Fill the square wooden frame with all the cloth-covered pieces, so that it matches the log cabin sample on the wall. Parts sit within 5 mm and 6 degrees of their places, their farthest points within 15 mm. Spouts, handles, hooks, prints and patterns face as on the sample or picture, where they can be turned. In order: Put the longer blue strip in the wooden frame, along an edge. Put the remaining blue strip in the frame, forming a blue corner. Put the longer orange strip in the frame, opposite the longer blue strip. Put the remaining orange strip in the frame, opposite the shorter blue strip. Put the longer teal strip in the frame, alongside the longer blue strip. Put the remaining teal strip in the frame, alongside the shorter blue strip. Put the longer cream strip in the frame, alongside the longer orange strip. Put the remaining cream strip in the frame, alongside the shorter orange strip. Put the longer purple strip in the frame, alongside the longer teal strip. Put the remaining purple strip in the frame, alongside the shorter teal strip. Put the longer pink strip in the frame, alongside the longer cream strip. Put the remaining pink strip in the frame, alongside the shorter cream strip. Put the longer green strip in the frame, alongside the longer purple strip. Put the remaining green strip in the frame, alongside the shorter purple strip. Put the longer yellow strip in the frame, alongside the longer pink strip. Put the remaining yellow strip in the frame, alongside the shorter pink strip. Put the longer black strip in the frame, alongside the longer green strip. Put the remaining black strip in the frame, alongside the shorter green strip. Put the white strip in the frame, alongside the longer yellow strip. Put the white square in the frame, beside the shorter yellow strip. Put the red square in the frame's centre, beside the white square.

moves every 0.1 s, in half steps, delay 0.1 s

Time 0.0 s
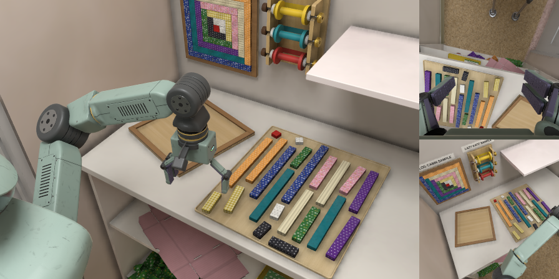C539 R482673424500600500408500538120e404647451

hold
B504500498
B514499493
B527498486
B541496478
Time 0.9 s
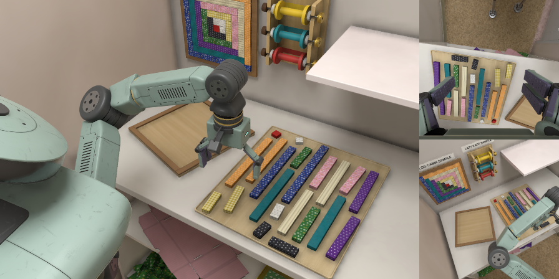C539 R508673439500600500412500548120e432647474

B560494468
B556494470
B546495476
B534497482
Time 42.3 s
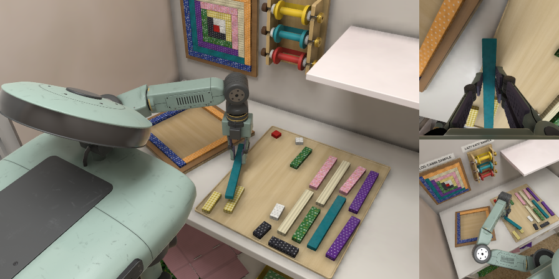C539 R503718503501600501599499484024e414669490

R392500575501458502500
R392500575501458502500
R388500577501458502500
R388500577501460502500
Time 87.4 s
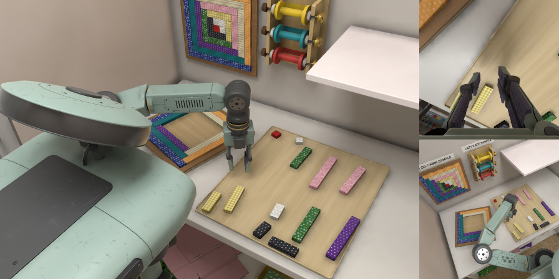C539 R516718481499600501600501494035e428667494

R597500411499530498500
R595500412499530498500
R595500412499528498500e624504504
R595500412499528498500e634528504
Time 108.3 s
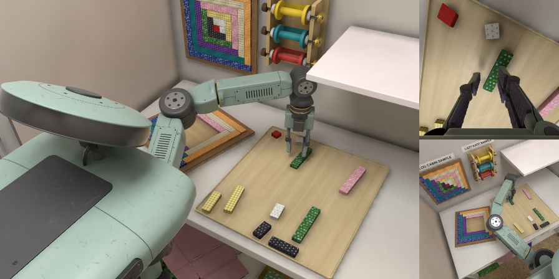C539 R562721503499600500595501470035e476671495

R608500418499540498500
R600498423502538499500
R592494429502534499500
R575494440501528497500
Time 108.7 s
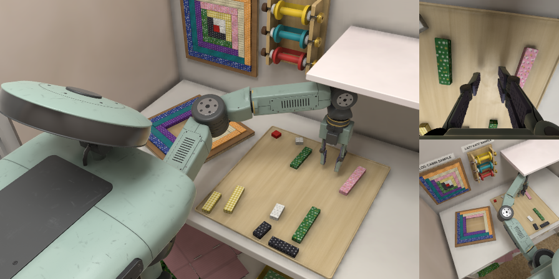C539 R584721486499600500583501444035e497673485

R554502458501518497500
R531506478502510499500
R514504493500504500500
hold
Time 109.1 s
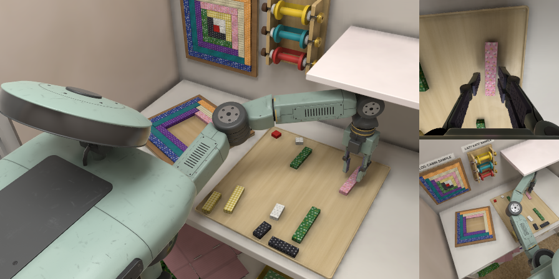C539 R594721478500600501575501434035e505674480

R498500501
hold
hold
R500514500
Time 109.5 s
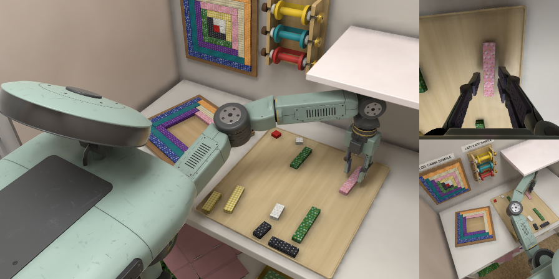C539 R594721478500600500575500434035e505674480

R498526501
R498528501
R500520500
R500512500
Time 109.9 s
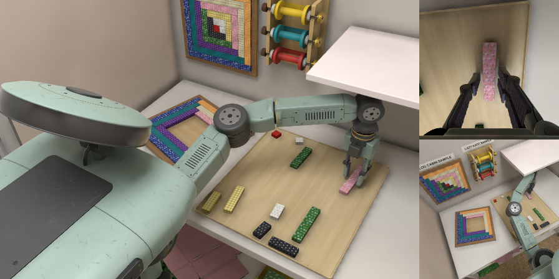C539 R594725478500600500575500434035e505676481

hold
R500500500
R502500499500500500479
hold
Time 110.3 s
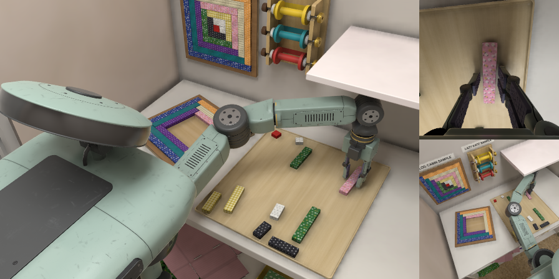C539 R594727478500600500575500434035e505676481

R500500500
hold
hold
hold
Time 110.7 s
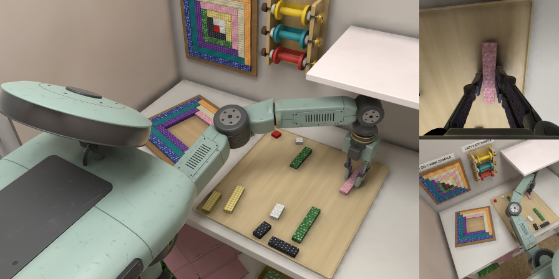C539 R594727478500600500575500434025e505676481

hold
hold
R500474500
R497454502
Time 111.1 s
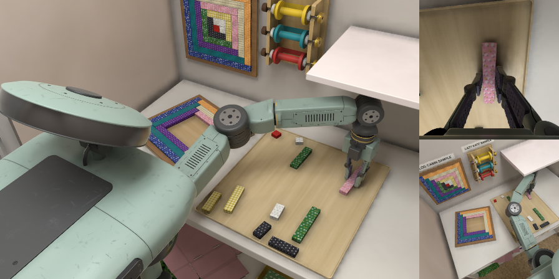C539 R594726478500600500575500434024e505676481

R481460508500502500500
R460488520500502500500
R433504537500504500500
R407506548500504500500
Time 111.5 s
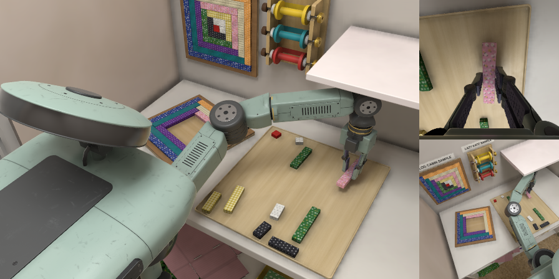C539 R589720481500600500575500433024e497672485

R391504554500506500500
R385502558500506500500e384502551
R387500559500506500500
R387500559500506500500
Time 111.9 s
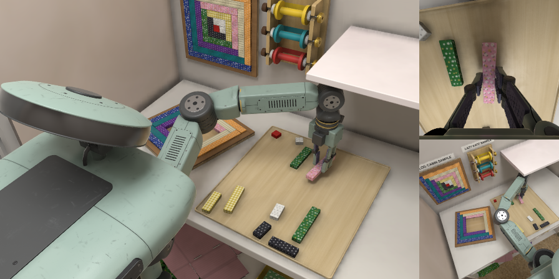C539 R563721494502600501571500430024e473672496

R385500558500506500500
R386498557498506501500
R383488559499506503500
R385478558501506502500
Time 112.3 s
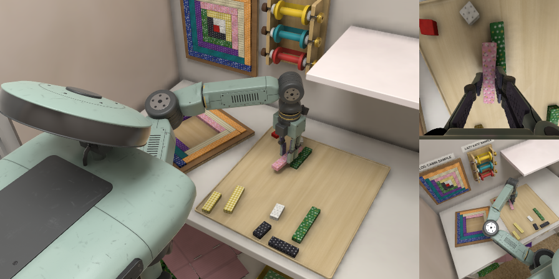C539 R539720506502600501568500427024e449672499

R384480561500506500500
R386490560500506500500
R386498560500506500500
R386498557501506502500
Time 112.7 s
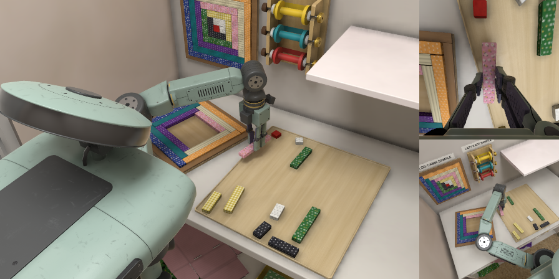C539 R518717517503600502565499424024e427674496

R385500558501506502500
R389502557500506500500e421522474
R397504555500504500500e432524476
R408508547502504499500
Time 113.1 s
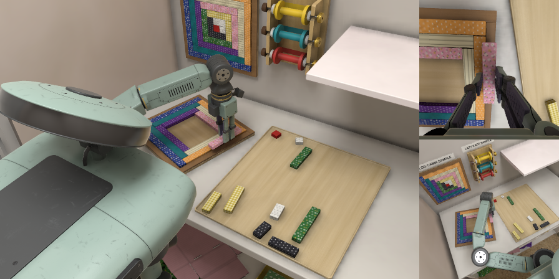C539 R494718529504600502562499422024e410678491

R432512535
R455514524501502502500
R481510511
hold
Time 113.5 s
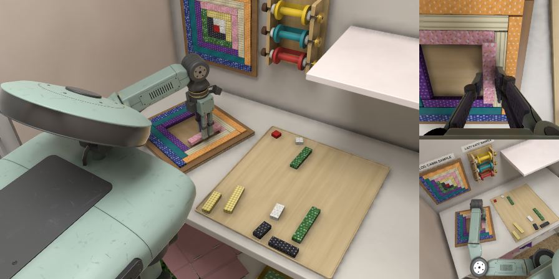C539 R481720536504600502561500420024e404680488

hold
hold
R500508500
R497514499
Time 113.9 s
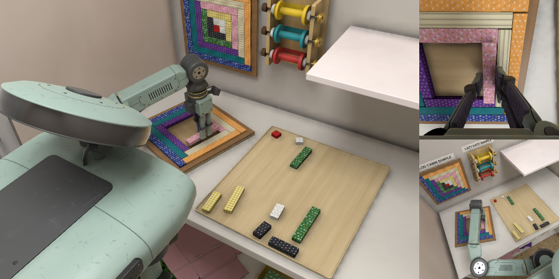C539 R481721536503600503561500420024e404680488

R496512498
R497506495
R498508494498500504500
R502512496495500506500e511484502
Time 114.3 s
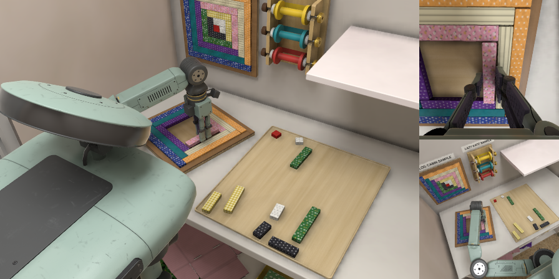C539 R480723535502600502561500420024e403681488

R505512497495500506500e513476501
R505504497e505480497
Re499488496
hold
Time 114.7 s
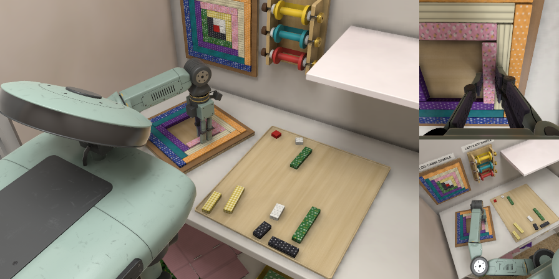C539 R481724535500600500561500420024e405677488

hold
R500502500500500500511
hold
hold
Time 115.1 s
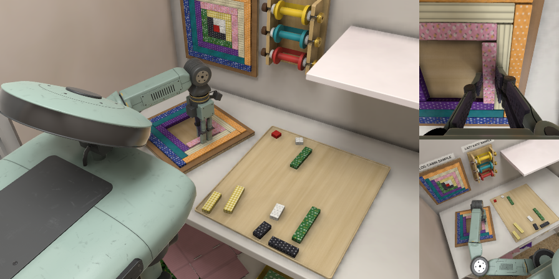C539 R481724535500600500561500421030e405677488

hold
hold
hold
R502490499
R505478497
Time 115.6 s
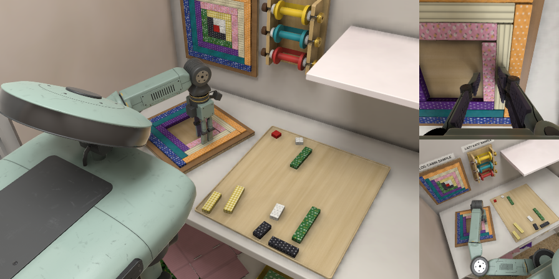C539 R481723535500600500561500420035e405677488

R513470484
R528474463500498500500
R548480435500494500500
R563488412500492500500
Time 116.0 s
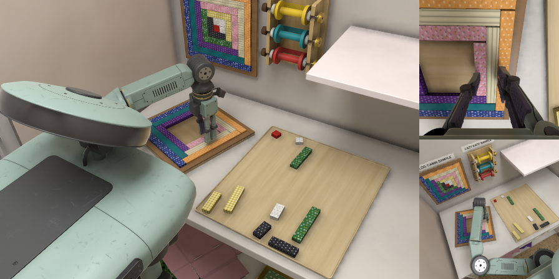C539 R487718527500600500562500422035e407673488

R574494400500492500500
R581498393499490498500
R582500390499490498500
R578500392499490498500e555480516
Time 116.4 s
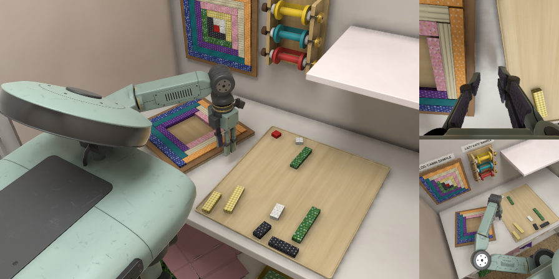C539 R503718505500600501567501426035e414667489

R582500390498490501500e569502530
R581500393497490499500e578502529
R582500390497490499500e589500526
R580498391499490498500e599504524
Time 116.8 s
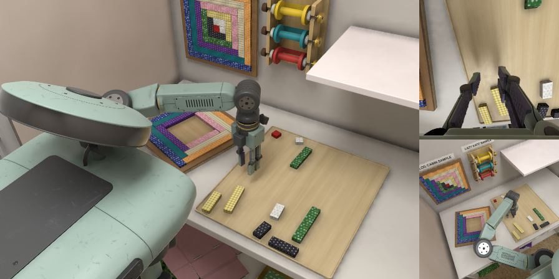C539 R522717479500600500573501432035e431666494

R580500391499490498500e605498515
R580502394499490498500e614508511
R579500392500492500500e620504502
R581500393499492498500e622498491
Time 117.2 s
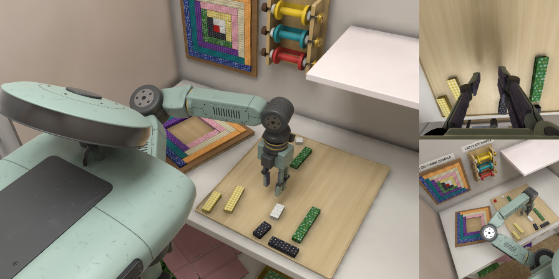C539 R537717459500600501577501436035e456667497

R574504403499490498500e615508486
R565512411499492498500e605516483
R547518438499494498500e573510483
R530518460499496498500
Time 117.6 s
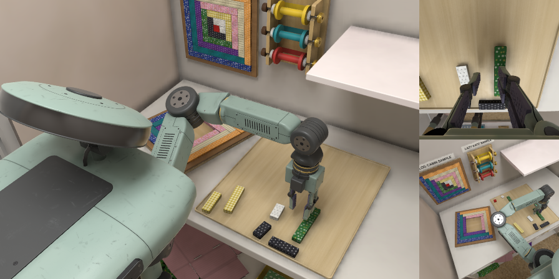C539 R550720441500600501581501441035e477668493

R515512480
hold
hold
hold
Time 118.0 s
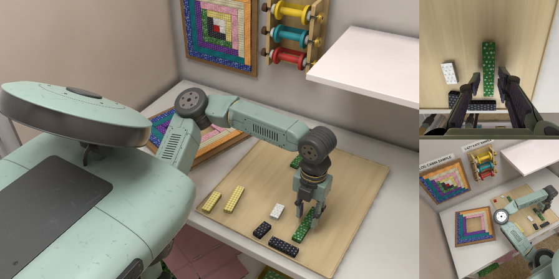C539 R552721438500600500581500442035e479668492

hold
hold
R500512500
R501524502
R501528502
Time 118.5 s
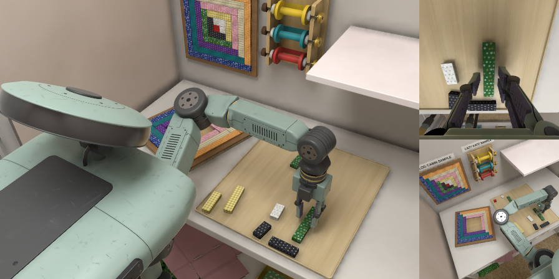C539 R552723438500600500581500441035e479669493

R500522500
R499512498
hold
hold
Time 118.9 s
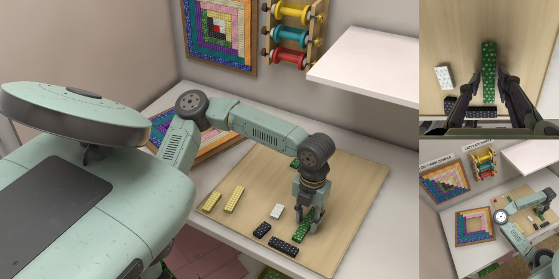C539 R552727438500600500581500441035e480670493

R500500500500500500479
hold
hold
hold
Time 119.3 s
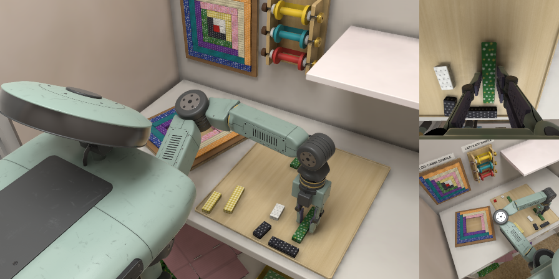C539 R552727438500600500581500441025e480670493

hold
hold
hold
hold
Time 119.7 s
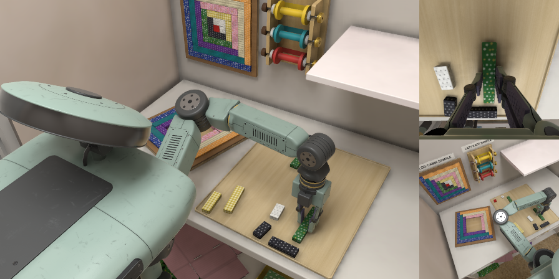C539 R552727438500600500581500441024e480670493

hold
hold
R500476500
R498454504
R487454516500494500500
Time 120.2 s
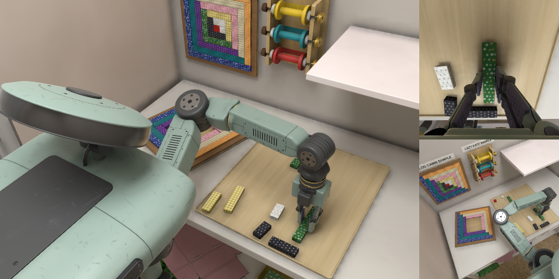C539 R552722439500600500581500441024e479668492

R471472532500488500500
R449486557500480500500
R431490577501474502500e402502524
R421496589501470502500e389512523
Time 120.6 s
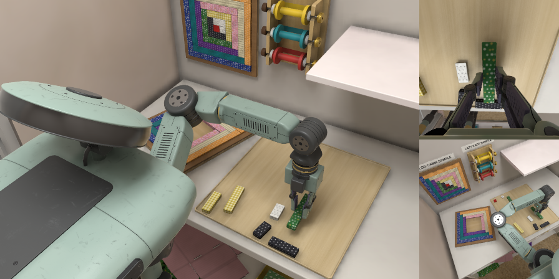C539 R544718447501600500587499451024e465667496

R417500594501468502500
R415500598501466502500
R415500595503466501500
R417500594503466501500
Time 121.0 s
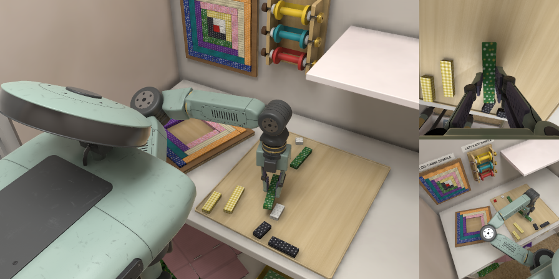C539 R527717467501600501596500473024e439669497

R418500593501466502500e398520486
R418500596501468502500
R416502597501468502500
R415500595503466501500
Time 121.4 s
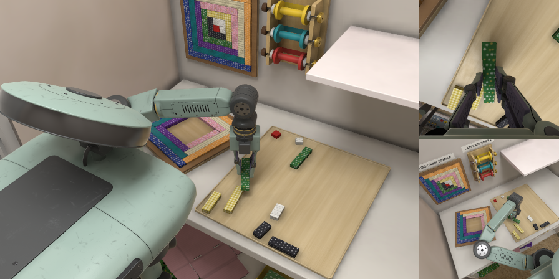C539 R509717487501600502600500496024e418673493

R415500595503466501500
R415500598503466501500
R417500594501468502500e447512473
R415500595501466502500
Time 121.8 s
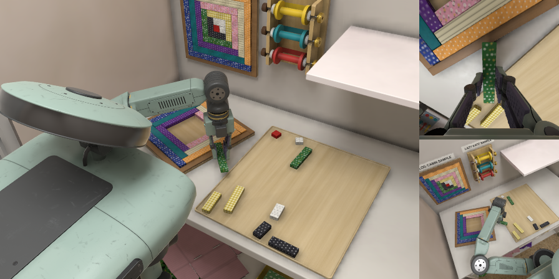C539 R491717508500600503598499521024e403676487

R416500597501466502500e462480466
R418500596503468501500e471472469
R415500595504468502500
R424504587503470501500
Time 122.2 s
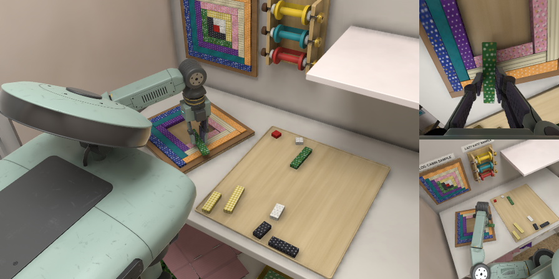C539 R473717528499600503590500544024e397673481

R433508576501474502500
R452512557501480502500
R472514537503488501500
R488510518503494501500
